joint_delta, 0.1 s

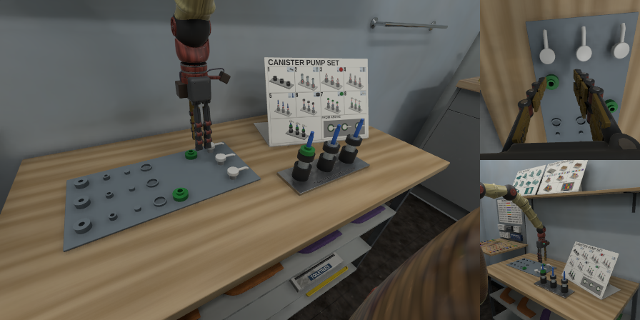R joints -10 53 29 61 -1 38 -90, 715 121 80, -1 -1 -100, -98 -19 1, 52. Torso joints 409. Base. Camera 156 201 397, 76 -29 -57, -32 -95 6

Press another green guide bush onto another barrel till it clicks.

R486535485465505509511500 B500500500
